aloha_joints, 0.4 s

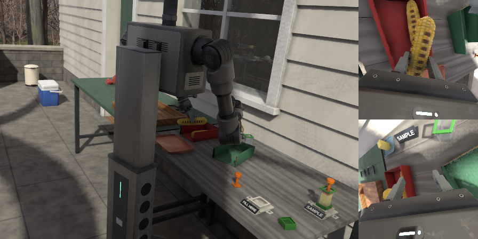R joints 17 7 -29 99 -34 -69 86, 546 -45 129, 53 28 -80, -18 -88 -44, 72. L joints 54 43 -82 99 -47 -11 98, 482 170 111, 13 -51 -85, -56 -75 37, 46. Torso joints 920. Base. Camera -972 -1021 724, 71 63 -31, 68 -72 9
[0.938, 0.755, -1.429, 1.726, -0.820, -0.198, 1.712, 0.42, 0.291, 0.114, -0.512, 1.727, -0.590, -1.208, 1.497, 0.66, 0.920, 0.000, 0.000, 0.000]

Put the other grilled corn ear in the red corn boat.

[0.933, 0.698, -1.389, 1.598, -0.768, -0.266, 1.921, 0.39, 0.291, 0.118, -0.519, 1.724, -0.582, -1.202, 1.496, 0.66, 0.922, 0.000, 0.000, 0.000]
